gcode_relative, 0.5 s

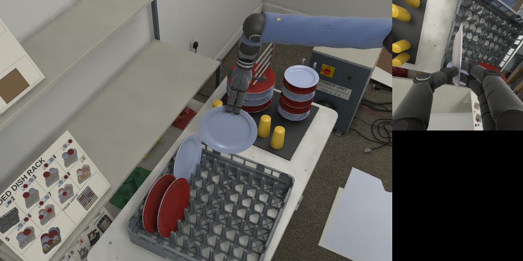R 890 -276 1110, -3 25 -97, -59 77 22, 0, tips 0 -9 175, 15 10 178, -15 10 178. Base. Camera 168 545 2219, 50 -43 -75, -67 -74 -1

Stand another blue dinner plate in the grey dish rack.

G91 G1 X5.6 Y58.1 Z-8.7 A-5.8 B0.2 C30.6 S0.0
